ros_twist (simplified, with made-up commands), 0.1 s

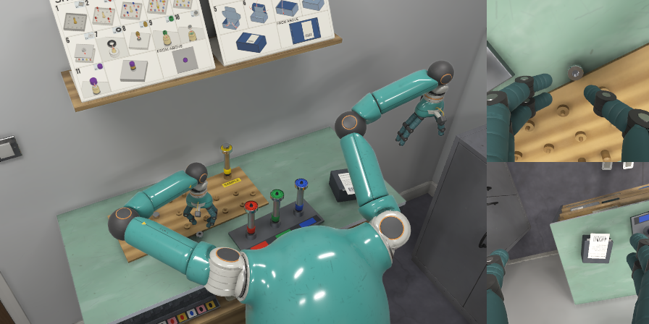R 341 -490 405, 0 0 -100, 0 100 0, 126, tips 0 -75 146, 12 74 147, -12 74 147. L 451 235 87, -1 0 -100, 30 95 0, 34, tips 0 26 146, 12 -25 147, -12 -25 147. Base. Camera -671 374 1376, 72 -19 -67, -26 -96 -1

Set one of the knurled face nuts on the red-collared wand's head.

right_twist: {linear: {x: 0.000, y: 0.000, z: 0.000}, angular: {x: 0.00, y: 0.00, z: 0.00}}
right_gripper: {position: 0.126}
right_thumb: {thumb_x: 0.000, thumb_y: 0.000, thumb_z: 0.000}
right_index: {index_x: 0.000, index_y: 0.000, index_z: 0.000}
right_middle: {middle_x: 0.000, middle_y: 0.000, middle_z: 0.000}
left_twist: {linear: {x: 0.000, y: 0.036, z: -0.107}, angular: {x: 0.00, y: 0.01, z: 0.79}}
left_gripper: {position: 0.034}
left_thumb: {thumb_x: 0.000, thumb_y: 0.000, thumb_z: 0.000}
left_index: {index_x: 0.000, index_y: 0.000, index_z: 0.000}
left_middle: {middle_x: 0.000, middle_y: 0.000, middle_z: 0.000}
cmd_vel: {linear: {x: 0.000, y: 0.000}, angular: {z: 0.00}}
